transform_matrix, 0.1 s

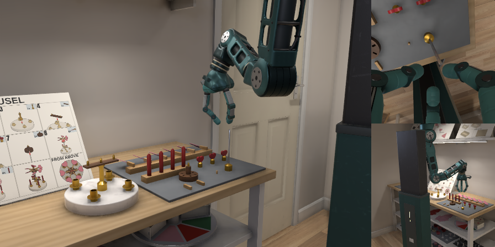R 323 -165 984, -19 -11 -98, -83 -51 22, 29, tips 0 -23 152, 20 11 153, -20 11 152. Base. Camera -190 739 1162, 59 -79 -18, -80 -60 0
matrix: 0.525 -0.830 -0.187 0.323 -0.851 -0.514 -0.108 -0.165 -0.006 0.216 -0.976 0.984; gripper: 0.029; thumb: 0.000 -0.023 0.152; index: 0.020 0.011 0.153; middle: -0.020 0.011 0.152
base: 0.000 0.000 0.000

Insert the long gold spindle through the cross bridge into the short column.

matrix: 0.461 -0.866 -0.195 0.316 -0.887 -0.449 -0.104 -0.182 0.003 0.221 -0.975 0.971; index: 0.020 0.012 0.153; middle: -0.020 0.012 0.152
